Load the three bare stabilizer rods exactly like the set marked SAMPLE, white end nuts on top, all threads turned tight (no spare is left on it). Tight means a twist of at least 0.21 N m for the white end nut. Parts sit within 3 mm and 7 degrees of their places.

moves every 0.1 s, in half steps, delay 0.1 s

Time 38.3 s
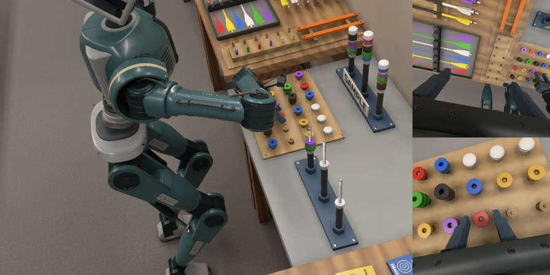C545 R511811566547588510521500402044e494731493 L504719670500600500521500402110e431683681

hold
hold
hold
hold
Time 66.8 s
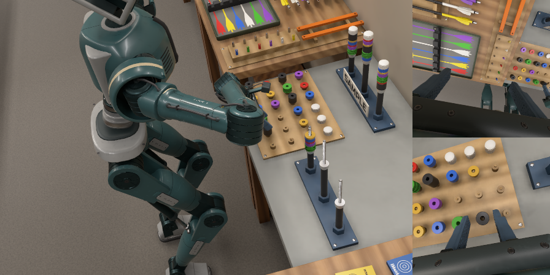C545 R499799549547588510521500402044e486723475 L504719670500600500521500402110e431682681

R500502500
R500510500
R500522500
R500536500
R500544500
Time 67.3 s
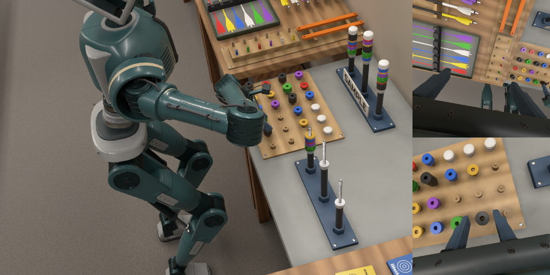C545 R499802549547588510521500402044e486725475 L504719670500600500521500402110e431682681

R500536500
R500522500e503510506
Re503498504
R500502500
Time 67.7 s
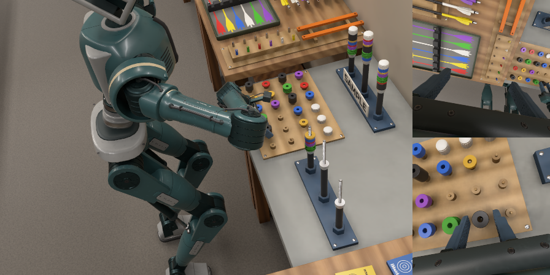C545 R499809549547588510521500402044e487729477 L504719670500600500521500402110e431682681

hold
R498500500500500500473
hold
hold
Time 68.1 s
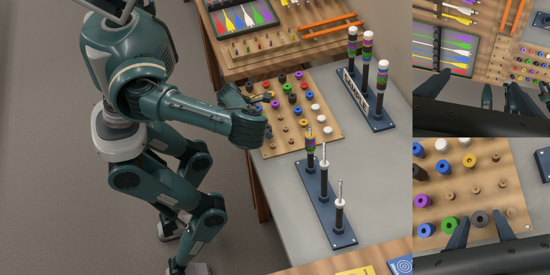C545 R499809549547588510521500402044e487729477 L504719670500600500521500402110e431683681

hold
hold
hold
hold
hold
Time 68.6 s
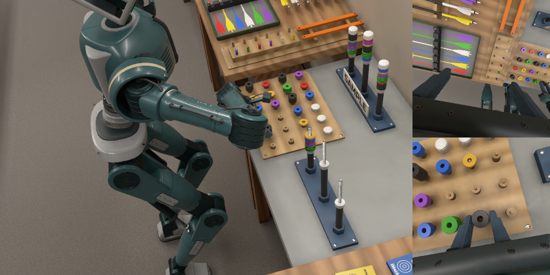C545 R499809549547588510521500402031e487729477 L504719670500600500521500402110e431683681

hold
hold
R500488500
R502474500
R505454493
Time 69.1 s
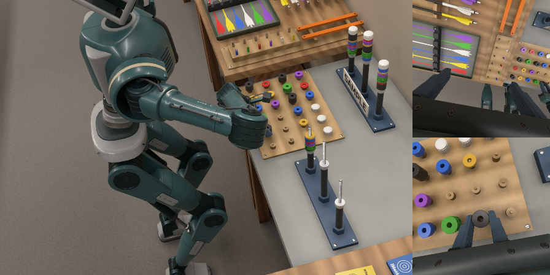C545 R499809549547588510521500402028e487729477 L504719670500600500521500402110e431683681

R511436484
R526426465e460452449
R539424446e443450435
R545422437e429464426
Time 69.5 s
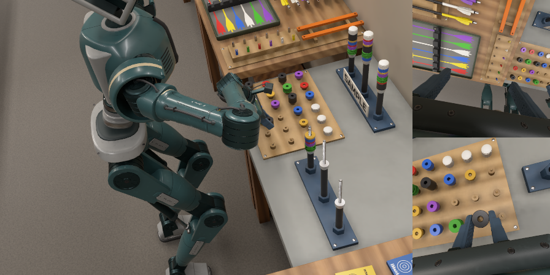C545 R502796545547588510521500402028e482721469 L504719670500600500521500402110e431683681

R548418432
R548418432498500498500
R550416431
R550420430
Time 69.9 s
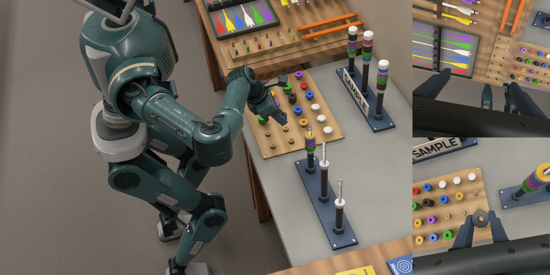C545 R512778531547588510521500402028e466716454 L504719670500600500521500402110e431683681

R550428430
R550448430
R547472434
R535490451
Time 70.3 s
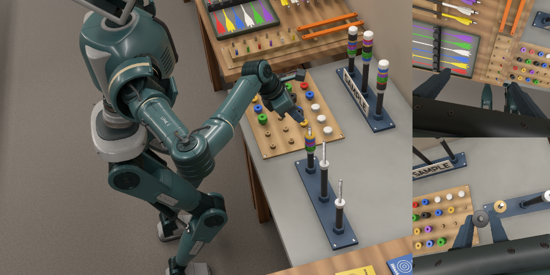C545 R521764518547588510521500402028e455717448 L504719670500600500521500402110e431683681

R521500470
R510502486
hold
hold
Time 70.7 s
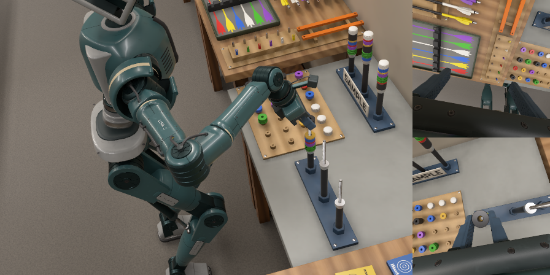C545 R528762508546588510521500402028e453719446 L504719670500600500521500402110e431683681

hold
R498504500
R498510500
R500514500
R500516500
